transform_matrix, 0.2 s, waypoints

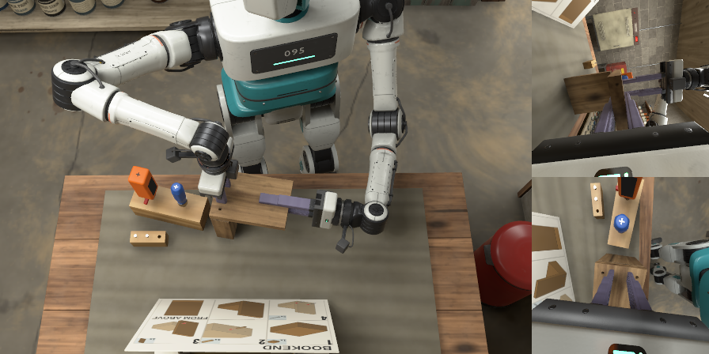R 387 -230 194, 0 0 -100, -91 40 0, 30. L 425 -139 172, -39 -92 0, 0 0 100, 20. Base. Camera 890 -201 1401, -39 6 -92, 22 97 -3
right matrix: -0.404 -0.915 0.001 0.387 -0.915 0.404 -0.003 -0.230 0.003 -0.002 -1.000 0.194; gripper: 0.030
left matrix: 0.920 -0.001 -0.392 0.425 -0.392 0.003 -0.920 -0.139 0.002 1.000 0.003 0.172; gripper: 0.020
base: 0.000 0.000 0.000

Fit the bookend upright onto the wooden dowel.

right matrix: -0.412 -0.911 -0.001 0.388 -0.911 0.412 -0.004 -0.230 0.004 -0.001 -1.000 0.180
left matrix: 0.913 0.001 -0.408 0.425 -0.408 0.002 -0.913 -0.139 0.000 1.000 0.002 0.169; gripper: 0.000
base: 0.000 0.000 -0.001
